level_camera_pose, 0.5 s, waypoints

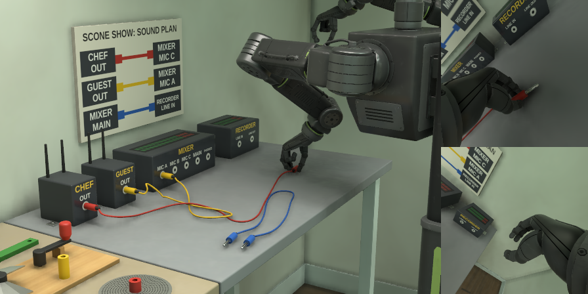R 319 174 2043, -15 98 9, -83 -17 53, 25, tips 13 21 104, 20 58 105, 6 59 105, -8 33 55, -18 33 50. L 213 521 1808, 1 100 3, 92 1 -39, 10, tips 12 -27 104, 20 -49 106, 5 -50 105, -8 -33 53, -18 -33 48. Base. Camera 533, 0 25 97, 100 1 0
R580544761485598509417483553025t500500500i500500500m500500500r500500500l500500500 L553630702501600503592501461010t500500500i500500500m500500500r500500500l500500500 B500500500

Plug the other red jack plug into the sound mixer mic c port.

R580544761485598509417483553026m500501501r499501500 L543617697511599503599490488000t502485494i499510497m499506497r500500496l500500496
